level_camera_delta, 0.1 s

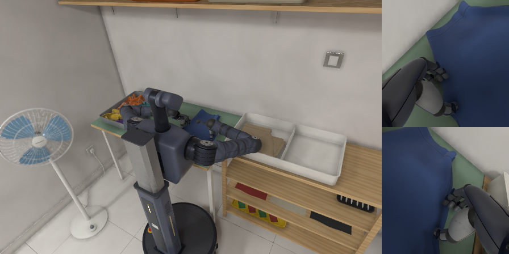R 60 1103 1342, -9 99 6, 42 -2 91, 54, tips 14 11 124, 21 80 125, 4 82 125, -12 78 122, -27 81 109. L -141 1102 1477, 1 100 2, -55 2 -83, 56, tips 16 -9 124, 21 -78 125, 4 -82 125, -13 -79 122, -28 -80 109. Base. Camera 1880, -6 60 80, 100 9 0

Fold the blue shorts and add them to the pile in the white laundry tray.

R500505498500500500477t501518498i500492499m500494499r500497500l500496500 L497504497499500500479t499488500i500512500m500512500r500512500l500512500 B500500500
